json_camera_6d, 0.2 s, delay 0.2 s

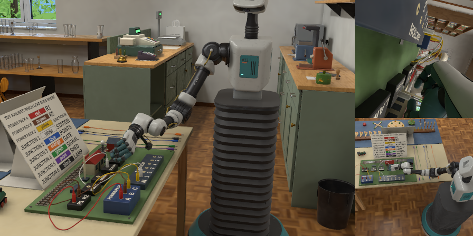R -259 160 1644, -83 51 -23, 41 26 -88, 13, tips 17 28 107, 17 66 108, 7 45 70, -10 41 62, -21 40 56. Base. Camera 1416, 2 -96 -26
{"arm": {"position": [-0.259, 0.160, 1.644], "rotation": [0.391, 0.817, 0.423, 0.407, 0.259, -0.876], "gripper": 0.013, "thumb": [0.017, 0.028, 0.107], "index": [0.017, 0.066, 0.108], "middle": [0.007, 0.045, 0.070], "ring": [-0.010, 0.041, 0.062], "little": [-0.021, 0.040, 0.056]}, "base": [0.000, 0.000, 0.000]}

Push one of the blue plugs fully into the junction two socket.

{"arm": {"position": [-0.232, 0.100, 1.640], "rotation": [0.392, 0.817, 0.423, 0.406, 0.259, -0.876], "gripper": 0.011, "thumb": [0.017, 0.029, 0.107], "index": [0.017, 0.066, 0.108], "middle": [0.006, 0.044, 0.073], "ring": [-0.010, 0.041, 0.066], "little": [-0.021, 0.039, 0.059]}, "base": [0.000, 0.000, 0.000]}
